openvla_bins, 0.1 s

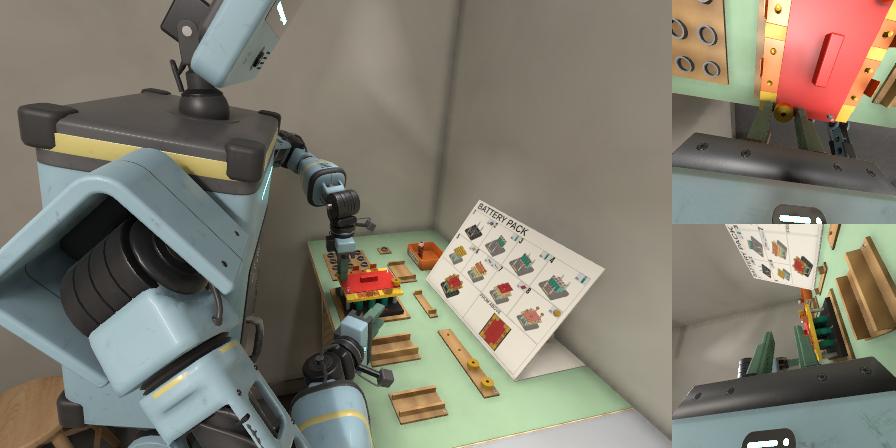R 93 202 789, 54 -34 77, 0 92 40, 28. L 18 138 1024, 0 92 40, 17 39 -91, 32. Base. Camera 633, 0 -92 -40

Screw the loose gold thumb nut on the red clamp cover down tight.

128 128 128 128 128 128 66 128 128 128 128 90 111 75 128 128 128
